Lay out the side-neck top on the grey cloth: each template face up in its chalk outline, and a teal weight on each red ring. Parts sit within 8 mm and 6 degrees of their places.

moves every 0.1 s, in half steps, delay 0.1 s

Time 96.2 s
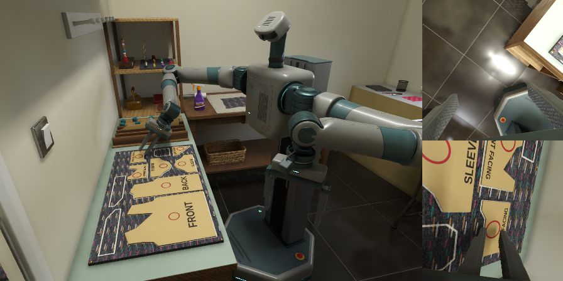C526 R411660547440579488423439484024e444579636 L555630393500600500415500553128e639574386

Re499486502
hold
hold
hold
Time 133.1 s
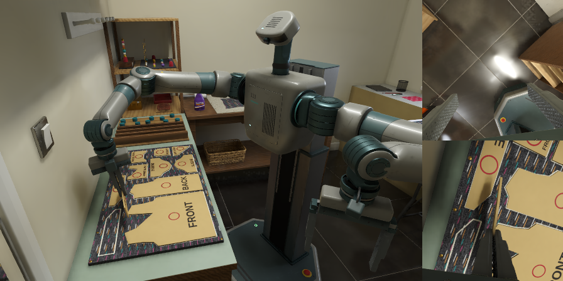C526 R417651443513599506593486535003e429562523 L573630358500600500408500540128e658574364

R508508373499526497500
R506504408498518499500
R502502440498512499500
R500500466
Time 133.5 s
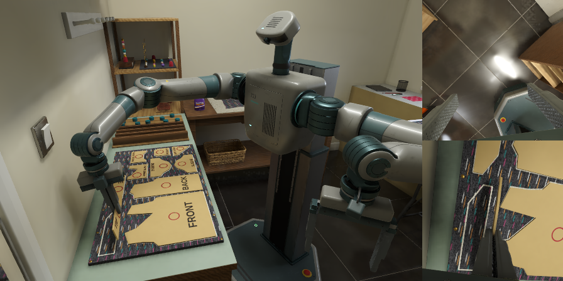C526 R419653423515599504596484522003e438569500 L573630358500600500408500540128e658574364

R500500485500504500500
hold
hold
hold
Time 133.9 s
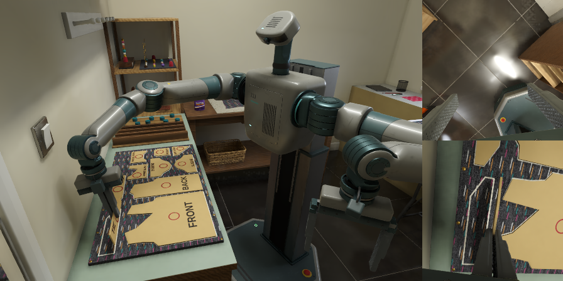C526 R418653420515599504597484520003e441571495 L573630358500600500408500540128e657574364

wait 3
R500498506
hold
R498496506
hold
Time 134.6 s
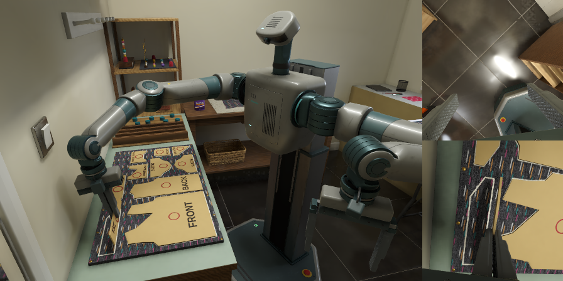C526 R418653420515599504597484520003e441571495 L573630358500600500408500540128e658574364

hold
R501498503
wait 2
R501506504
R501516504
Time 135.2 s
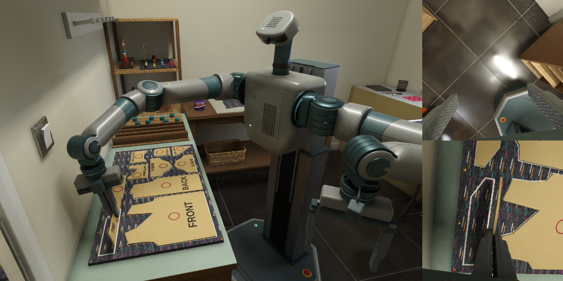C526 R418653420515599504597484520003e441571495 L573630358500600500408500540128e658574364

R501532504
R501542504
R503542503
R501534503
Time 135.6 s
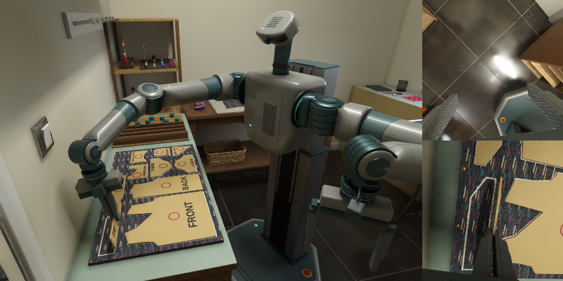C526 R418658420516599504597484520003e441573495 L573630358500600500408500540128e658574364

hold
R501510504497500501511
R501502504
hold
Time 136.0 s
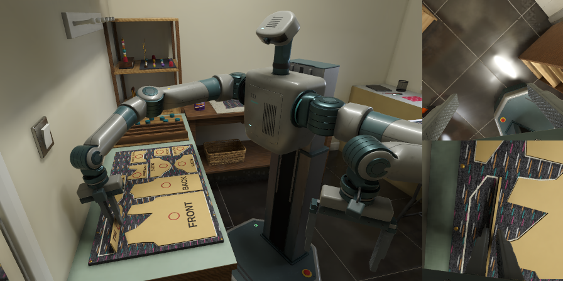C526 R418662420515599503597484520014e441576495 L573630358500600500408500540128e658574364

R501498503500500500500
R501500503
R502512501500500508500
R501526503497500518500e494492506
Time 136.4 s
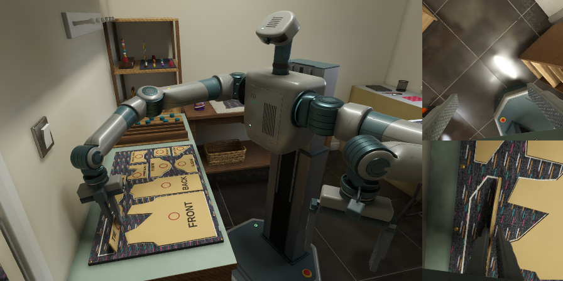C526 R418662420515599503597485520014e440576495 L573630358500600500408500540128e658574364

R499530502495500524500e491484514
R497526503494500525503e493476517
R487516500493500521500e496484505
R477506499495500515518e500494500
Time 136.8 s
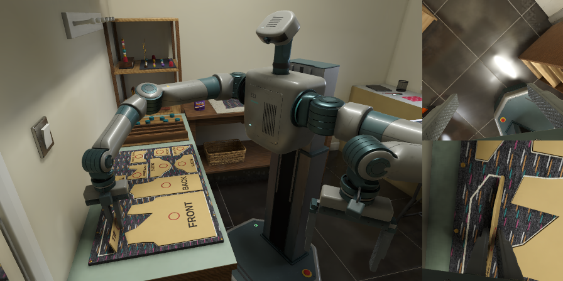C526 R418666420503600501598497521017e439574497 L573630358500600500408500540128e658574364

R471500497497500510500
R470498497498500508511
R476498497498500506500
R484498499498500506506
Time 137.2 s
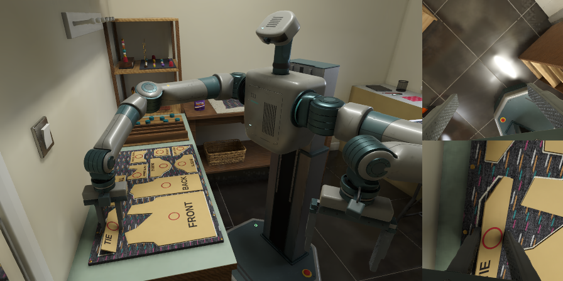C526 R413667419497600499598503520043e439573498 L573630358500600500408500540128e657574364

hold
R495498503499500504500
hold
R499496502
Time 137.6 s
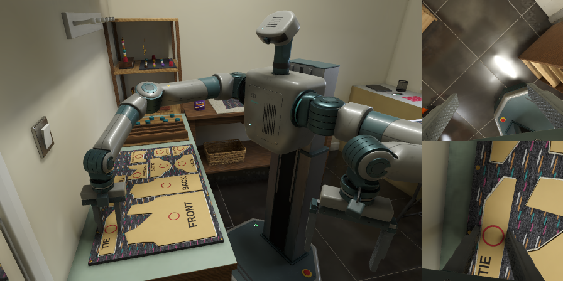C526 R412667419495600499598505520049e439573497 L573630358500600500408500540128e658574364

R501490503
R501480503
R501468503
R501458503
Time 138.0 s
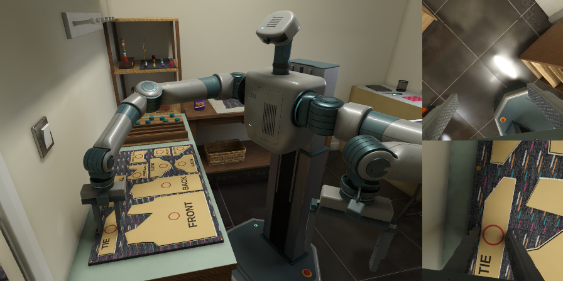C526 R412665419495600499598505520049e439572498 L573630358500600500408500540128e658574364

R501460503
R501466503
hold
hold
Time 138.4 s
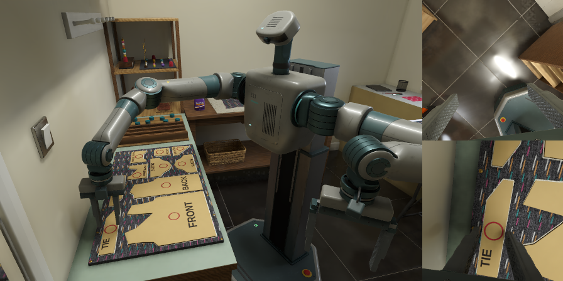C526 R412660419495600499598505520049e439569499 L573630358500600500408500540128e658574364

hold
hold
R502496515
R503496532
R504496562
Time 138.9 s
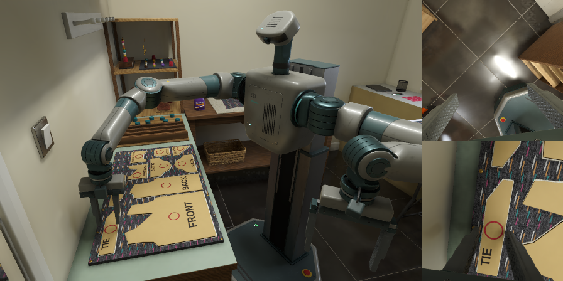C526 R412659419495600499598505520049e439568499 L573630358500600500408500540128e658574364

R503496591e463470581
R504494629e454458615
R505494659501500498505e452454640
R509492681e454458662
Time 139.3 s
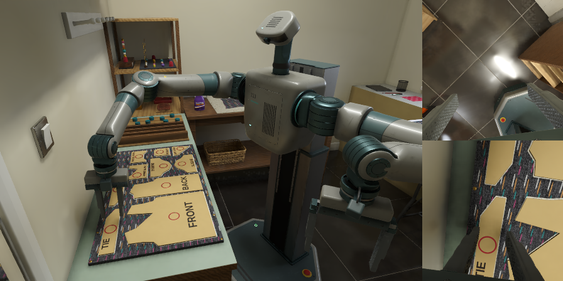C526 R412659430494600499598506520049e433563511 L573630358500600500408500540128e658574364

R510492691e463460673
R510492698e474466680
R510492698501500496500e484476679
R510492698e496482683
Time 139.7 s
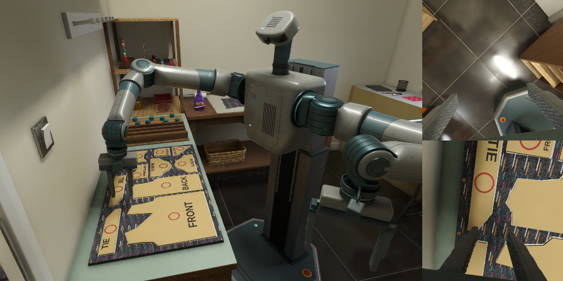C526 R413658459494600498598506521054e427556537 L573630358500600500408500540128e658574364

R509492700e508488685
R509492700e517512694
R509492700e530528700
R509494700e544552704
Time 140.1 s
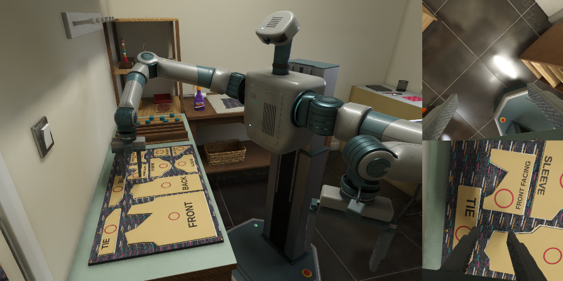C526 R414657489495600498598505521054e427554567 L573630358500600500408500540128e658574364

R507492699e560552699
R507492699503500497500
R508492697
R511492696
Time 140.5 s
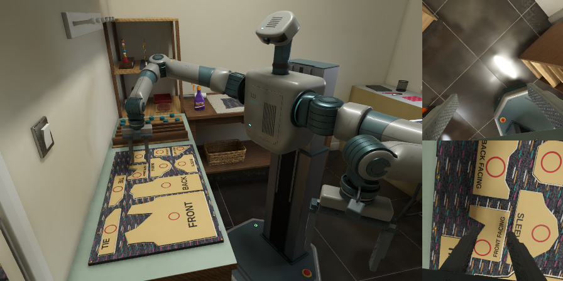C526 R415656519496600498598504521054e436561599 L573630358500600500408500540128e658574364

R510494698
R510494698
R509494700
R510492698
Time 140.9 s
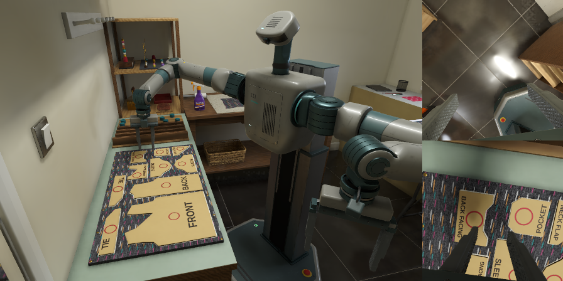C526 R417655549497600499598503521054e453570626 L573630358500600500408500540128e657574364

R510492698503502497500
R508492697
R508494697
R507494699503500499500
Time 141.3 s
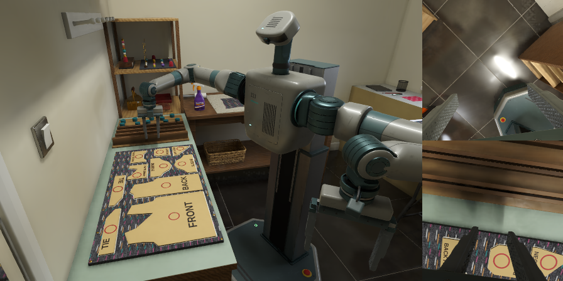C526 R418654580498600499598503520054e475581644 L573630358500600500408500540128e657574364

R509492700e612552545
R509492700503500499500e598542535
R509492700e584536526
R507492699503500499500e569524519
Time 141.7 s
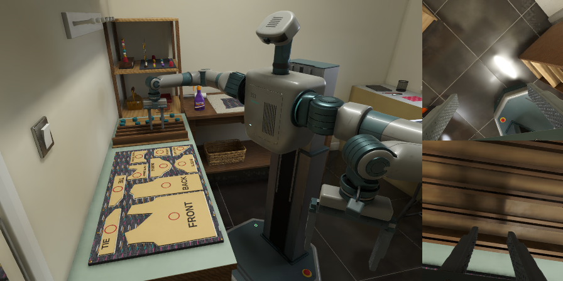C526 R419653610498600499598502520054e494589653 L573630358500600500408500540128e657574364

R508492697e552514514
R508494691503500499500e539508510
R509498681e527504506
R508506657503500499500
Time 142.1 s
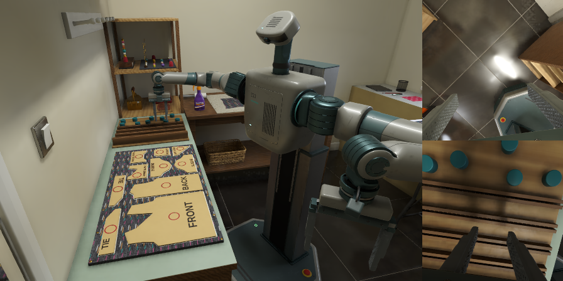C526 R421652640499600499598501520054e504593655 L573630358500600500408500540128e657574364

R506512630
R503520593
R502522561
R500520534
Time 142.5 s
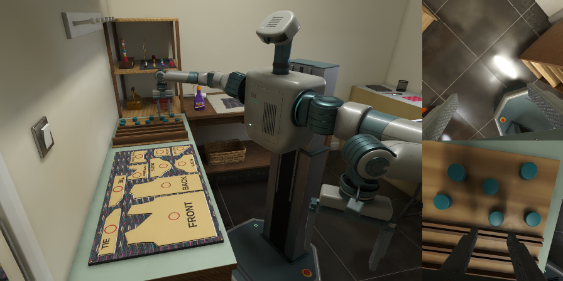C526 R422654662500600499598500520054e506593656 L573630358500600500408500540128e657574364

R499516516
hold
R499504502
hold
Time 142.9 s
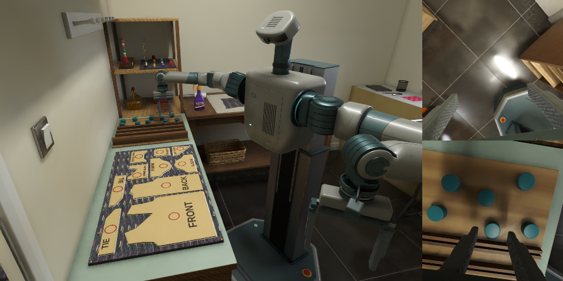C526 R422657666500600500598500520054e506592656 L573630358500600500408500540128e657574364

hold
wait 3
R503498497
hold
hold
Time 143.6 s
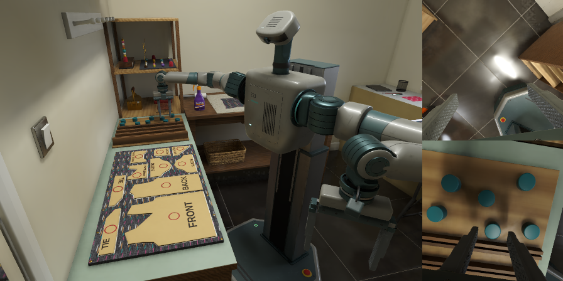C526 R422657666500600500598500521054e506592656 L573630358500600500408500540128e657574364

hold
hold
R503508499
R503520499
R503536499
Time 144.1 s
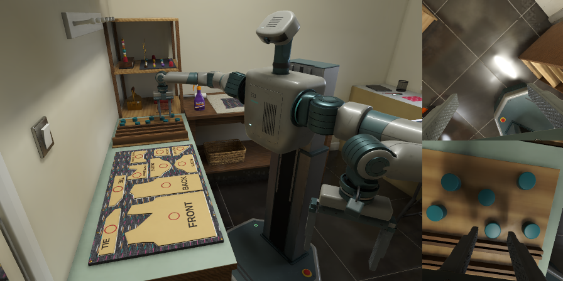C526 R422658665500600500598500521054e506592656 L573630358500600500408500540128e657574364

R503548499e501514498
R503548499e501514498
R503538499e501514498
R502522501
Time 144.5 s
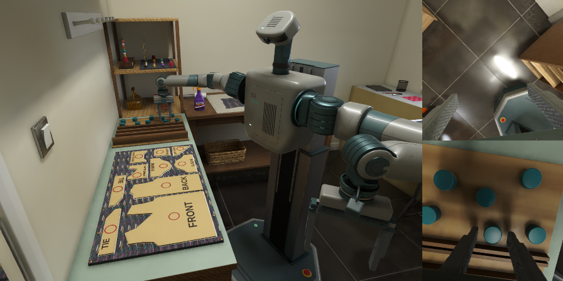C526 R422665665500600500598500520054e506594656 L573630358500600500408500540128e657574364

R502510501
hold
hold
hold
R503498499500500500460
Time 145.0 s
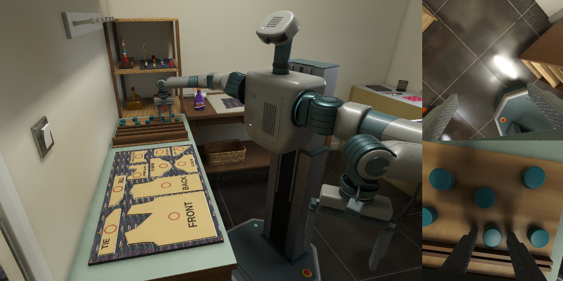C526 R422667665500600500598500520054e506595655 L573630358500600500408500540128e657574364

R503498499500500500460
R502498501500500500460
R502498501500500500490
R502498501500500500490
R500498500500500500490
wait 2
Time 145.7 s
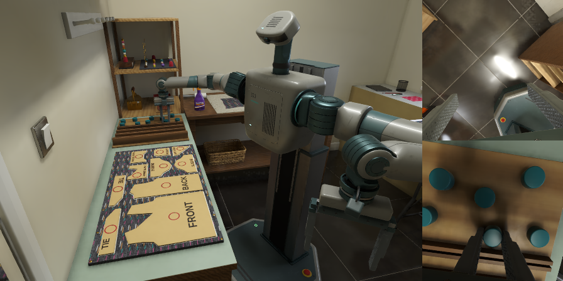C526 R422667665500600500598500520033e506595655 L573630358500600500408500540128e657574364

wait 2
R503486499
R504474493
R507452479500498500500
R510438461500494500500
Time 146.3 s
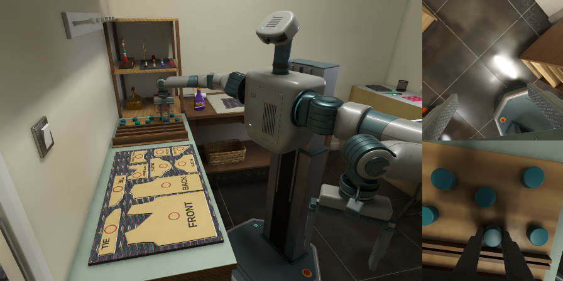C526 R422665665500600500598500520033e506594655 L573630358500600500408500540128e657574364

R514434433500490500500e513496504
R521440404500488500500e518502503
R527454372500484500500e514504502
R530466348498480499500e508506500
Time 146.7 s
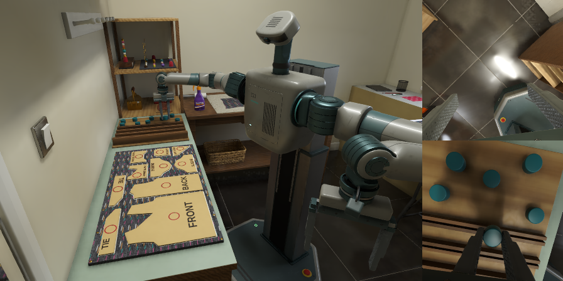C526 R424656654500600500597500525033e508594656 L573630358500600500408500540128e657574364

R534478328498478499500e496502499
R537484319498476499500e484498497
R538488315498476499500e470490495
R541488314499476497500e454486492
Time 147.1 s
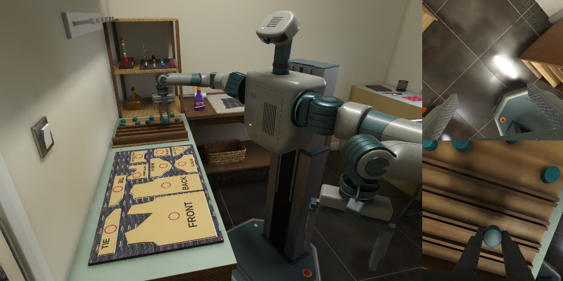C526 R428653629499600501593500536033e509594656 L573630358500600500408500540128e657574364

R539488313498476499500e434480484
R539488313498476499500e420474480
R540488311496474499500e404462472
R540490311497474497500e386456463
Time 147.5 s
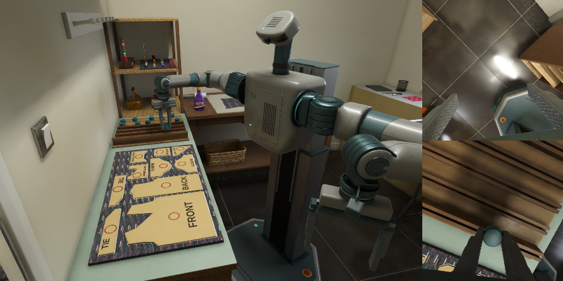C526 R434651600499600501588500548033e500591654 L573630358500600500408500540128e657574364

R539490313497476497500
R541490314499476497500
R541488314498476499500
R541488312498476499500
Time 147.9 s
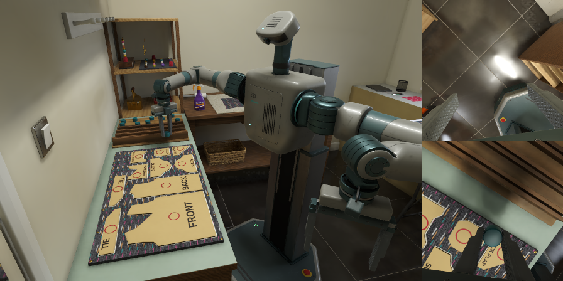C526 R439650571500600501581500559033e481583647 L573630358500600500408500540128e657574364

R541488312496476499500e338418366
R541488312496476499500
R539488313498476499500
R541488314498474499500
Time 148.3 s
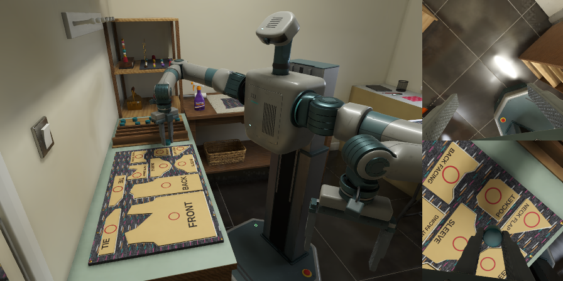C526 R444648543499600501573500569033e456571629 L573630358500600500408500540128e657575364

R541490314499474497500
R540490311499476497500e395448283
R540490311498476499500e416454279
R540488311498476499500e436460279
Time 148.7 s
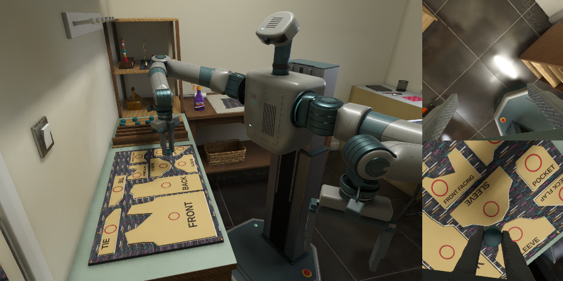C526 R450647514500600501563499578033e436561599 L573630358500600500408500540128e657575364

R540490311498476499500e454474283
R540488311496476499500e473482289
R540488311496476499500e491482294
R539490313496476499500
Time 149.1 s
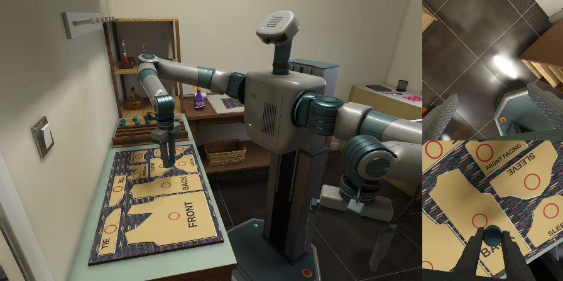C526 R455645485500600501552499585033e427555565 L573630358500600500408500540128e657574364

R539488313498476499500
R538490315497476501500
R536498329497476501500
R533510347497480501500
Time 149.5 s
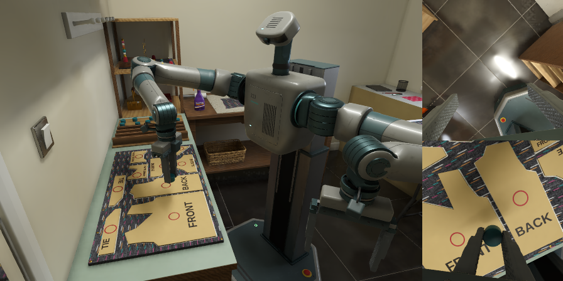C526 R461644457500600501541499591033e428554535 L573630358500600500408500540128e657575364

R526528376498484499500e534528377
R519548403498488499500
R512568435
R506582462497494501500
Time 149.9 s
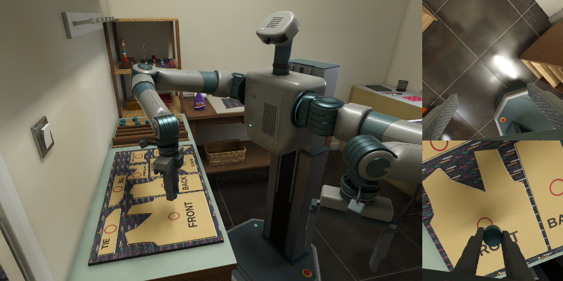C526 R465649437501600501533499594033e433558514 L573630358500600500408500540128e657574364

R503582482
R502574494
R502554501
R501538503
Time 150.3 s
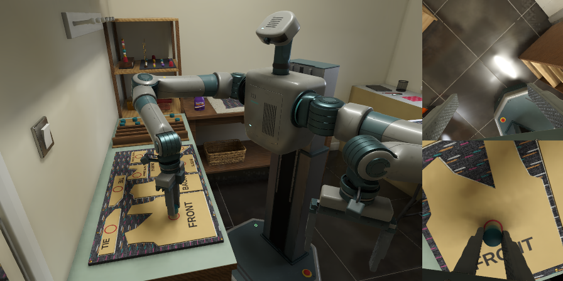C526 R465661434500600501531499595033e434566508 L573630358500600500408500540128e657574364

R499520502
R499510502500500500521
hold
hold
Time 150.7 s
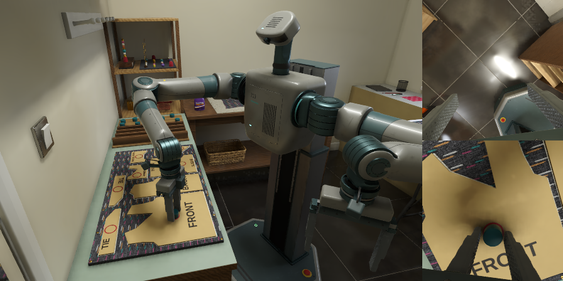C526 R465665434500600500531500595054e434570508 L573630358500600500408500540128e657574364

hold
R501498503
hold
hold
hold
hold
R501498504
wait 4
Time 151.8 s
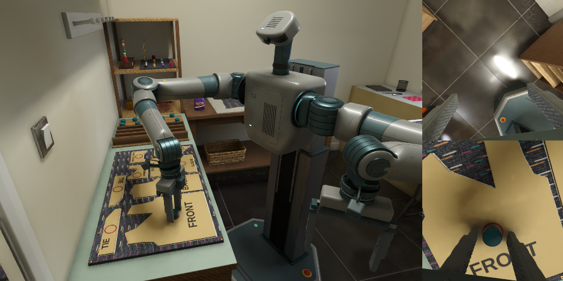C526 R465665434500600501531499595054e434570508 L573630358500600500408500540128e657574364

R501486504
R500472508
R493452523500502500500e494466519
R485438541502504501500e489454536
R471438573504506501500e480450563
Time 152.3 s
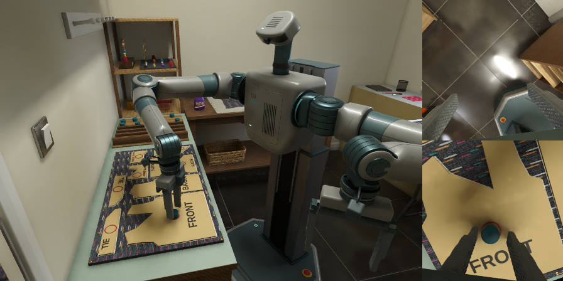C526 R465661435500600501531499595054e433568509 L573630358500600500408500540128e657574364

R460446601503510503500e472458592
R448464633505514504500e468464618
R439478657505516504500e467472641
R432488674507518504500
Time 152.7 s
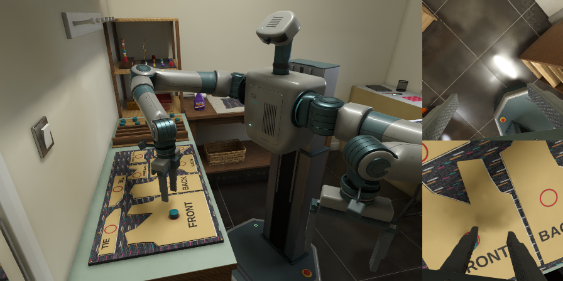C526 R458653451498600502536498593054e430560522 L573630358500600500408500540128e657574364

R429494681508518502500
R429496683508518502500
R428496685507518504500e499496680
R428498685507520504500e511498681
